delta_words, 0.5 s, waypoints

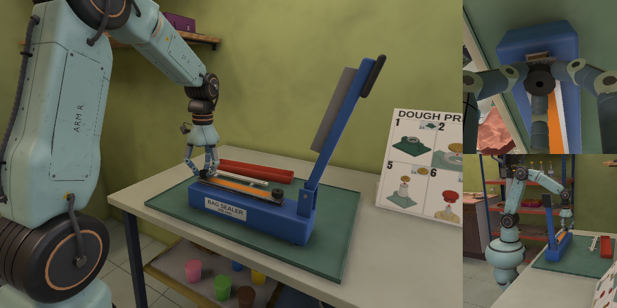R -80 299 703, 0 100 0, 95 0 32, 25, tips 0 -20 146, 18 10 146, -18 10 146. Base. Camera 423, 0 33 95, 100 -1 0

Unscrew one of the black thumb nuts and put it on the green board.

R right 1 ccw 63 close 15t500507497i490495496m510495496 B500500500
